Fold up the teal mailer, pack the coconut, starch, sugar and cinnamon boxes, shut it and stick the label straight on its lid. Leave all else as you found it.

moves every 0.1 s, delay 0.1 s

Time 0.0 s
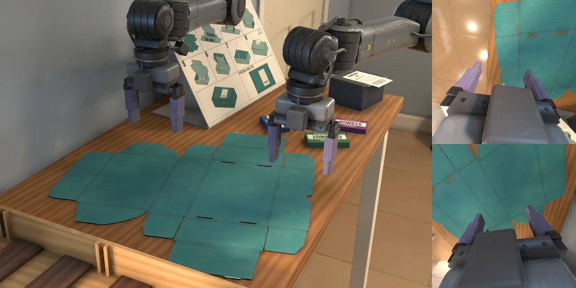C526 R469621520500600500411500546094e504577603 L539626486500600500411500546094e605576548

hold
R500497500 L500497500
R500490500e500491500 L500490500e500491500
R500482500e500482500 L500482500e500482500
R500477499e500478500 L500477499e500478500
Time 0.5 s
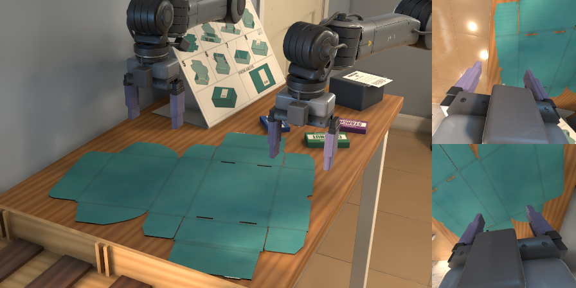C526 R469616520500600500411500546094e504573602 L539621486500600500411500546094e605572547

R500477500e500479500 L500477500e500479500
R500479500e500480500 L500479500e500480500
R500485500e500480501 L500486500e500480500
R500494500e500488501 L500494500
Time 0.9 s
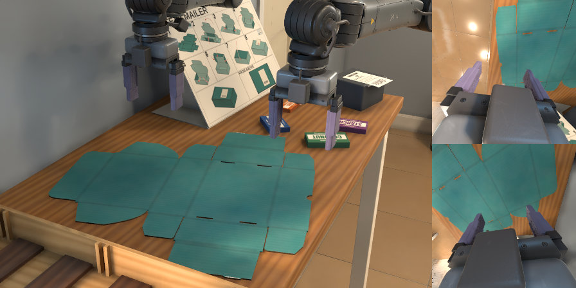C526 R469607519500600500411500546094e504564602 L539612486500600500411500546094e605563547

hold
hold
hold
hold
hold
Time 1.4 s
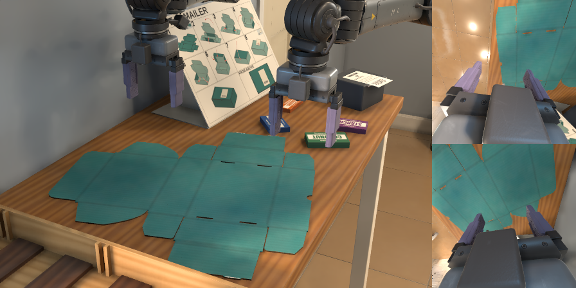C526 R469607520500600500411500546094e504563603 L539612486500600500411500546094e605562548

B500503496
B501507489
B503512480
B504518473
B505523465
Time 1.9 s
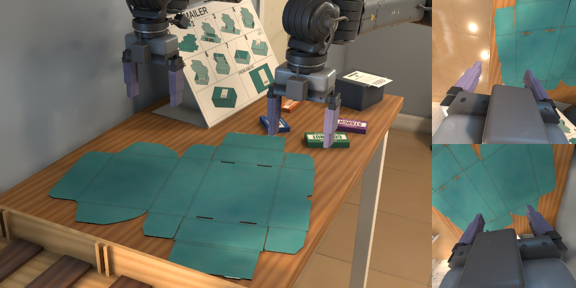C526 R469607521500600500413500549094e506563603 L538612485500600500413500549094e606562545

B506527458
B507531451
B508535445
B509539440
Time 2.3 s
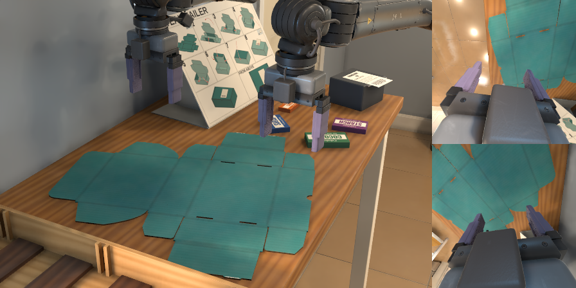C526 R469607528500600500421500561094e520563603 L532612482500600500421500561094e608562528

B510542435
B510544430
B511547426
B512549423
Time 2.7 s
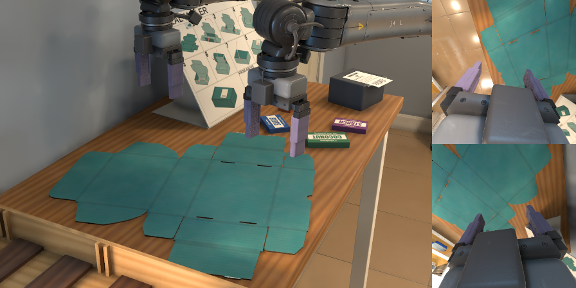C526 R471607535500600500433500574094e532563601 L524612479500600500433500574094e608562513

B513551420
B513551419
B513551419
B513552419
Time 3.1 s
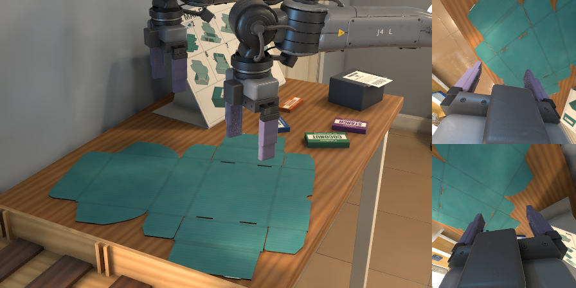C526 R476607546500600500456500590094e555563591 L512612477500600500455500590094e601562485

B513552419
B513550421
B513548424
B512546427
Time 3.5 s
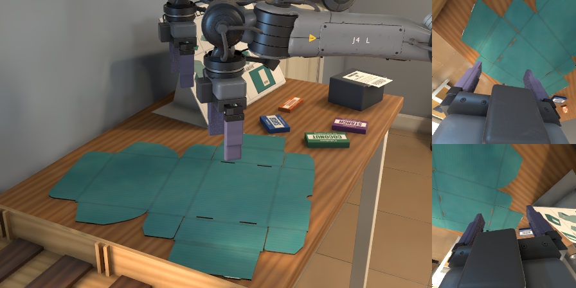C526 R482607553500600500476500597094e567563582 L502612478500600500476500597094e592562469

B511544431
B509541435
B508538441
B508534447
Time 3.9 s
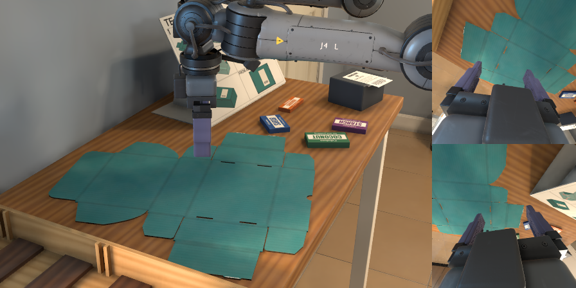C526 R490607560500600500500500600094e580563566 L492612482500600500500500600094e576562450

B507530453
B506525460
B504521467
B503516474
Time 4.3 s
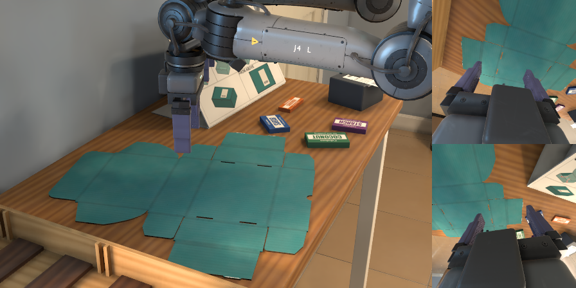C526 R495607563500600500513500599094e585563557 L486612485500600500513500599094e566562443

B502511482
B501506491
hold
hold
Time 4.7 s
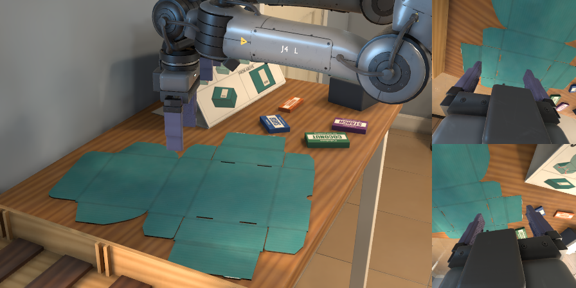C526 R497607564500600500518500598094e586563554 L485612487500600500518500598094e563562441

hold
hold
R492494493511500506460 L497497506494498510460
R485488485521500511460 L495493513488496520460
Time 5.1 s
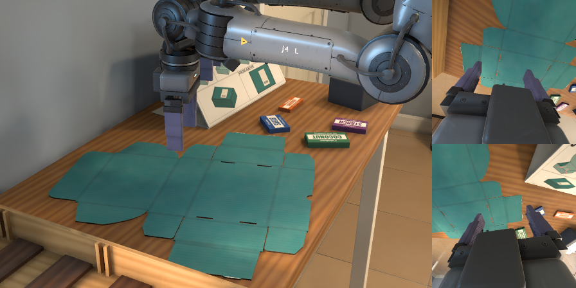C526 R497607564500600500518500598094e586563555 L485612487500600500518500598094e563562441

R486488482523500514460 L496493513488497522460
R486491482519498515460 L496495511491499521500
R488493481516497515460 L497496511493501521500
R488494482514496516460 L498498510495502520460
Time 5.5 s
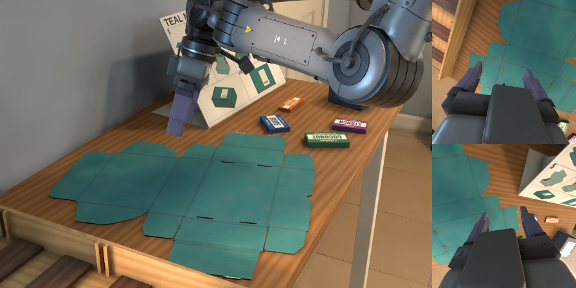C526 R490602555478592534520471593056e579555583 L483609493466592482510523597077e544556423

R489499486509495517460 L497501506499505518460
R491504489503493517460 L498505504503509515460
R492506487500491517460 L499506502505510514460
R492510489497489518500 L497509501509513514500
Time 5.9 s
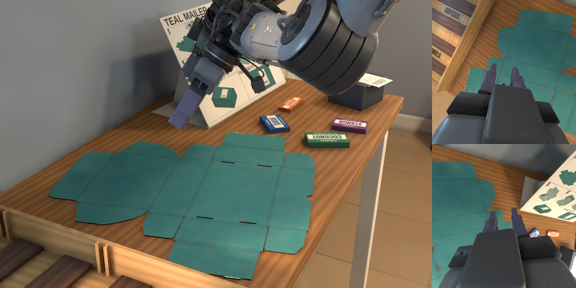C526 R486602550456580541521464591026e569546594 L482609495443581484511526596027e532548417

R494521493488484520500 L494518495516521512500e471464469
R499530498480478519500e505474531 L493528488521527508500e482466460
R506534504476475509500e528485533 L492534481521528498500e497475456
R512537509476476496500e530486531 L492537476516525488500e503481461
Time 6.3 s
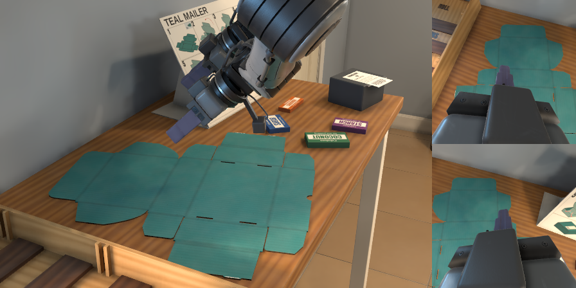C526 R484612547426566509502488599000e566531610 L479619492431568526540505592000e521532400

R513536515481483482500e512483521 L491535472506515479500e498483477
R514536519488491472500e494485508 L491533469496506473500e491486495
R513536524496501466500e478493493 L491530465488496469500e485489512
R513537528504510461500e464501476 L493527460481488467500e480494529
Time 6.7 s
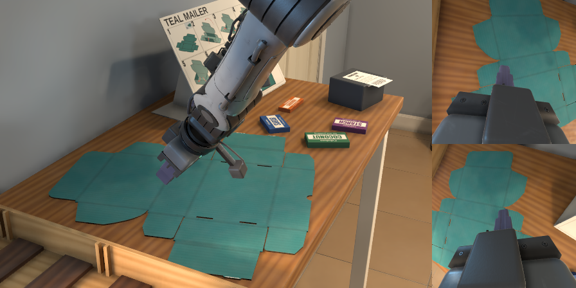C526 R488626553444580479483514598000e568526616 L475632481458581541554486583000e520527395

R511532529508517463500e458507464 L494519461478483471500e480499541
R509525526511520468500 L495512465478481476500e483502548
R509518520510517475500 L500509473482484481500
R504508508506509487500 L501504487490491489500
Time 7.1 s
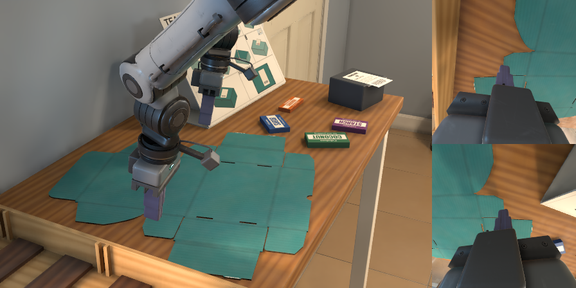C526 R494641566493600496515505599000e549528598 L472642463494600506525496597000e511526414

R503502501 L502501498
hold
hold
hold
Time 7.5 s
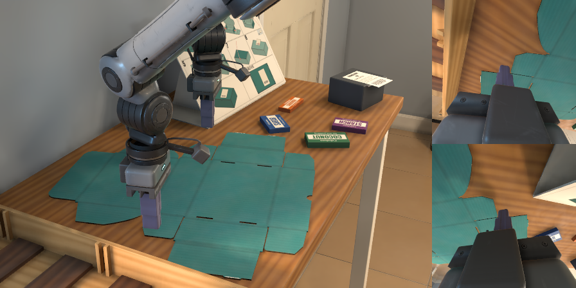C526 R494642568499600500520500598000e548529596 L473642461500600500520500598000e511526417

hold
hold
L500500501
hold
hold
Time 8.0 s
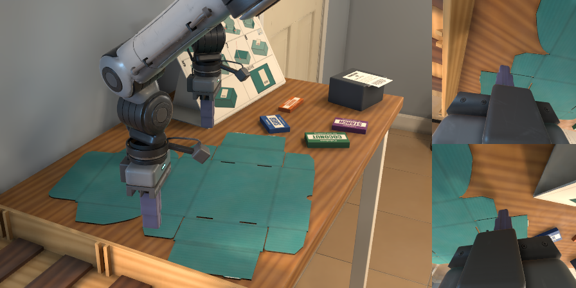C526 R494642568500600500520500598000e548529596 L473642461500600500520500598000e511526417

hold
R500513499 L500513502
R499525498 L501525504
R500526497 L503527504
R499520497 L500520503
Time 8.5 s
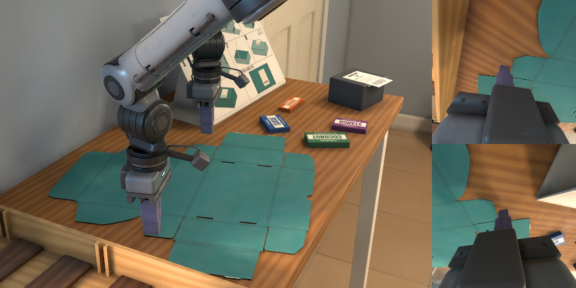C526 R494649567500600500520500598000e547533589 L473649462501600500520500598000e513531424

R499512498 L499511502
hold
R500503500
R500503500500500500500
hold
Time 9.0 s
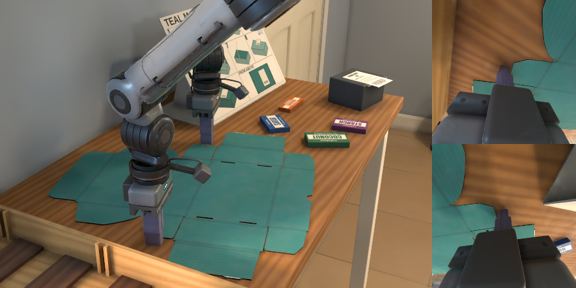C526 R494653566500600500520500598000e546534586 L473653463500600500520500598000e514532427

hold
R499502494 L501502506
R498501490 L502502510
R498501489 L502501511
R499500494 L502500508
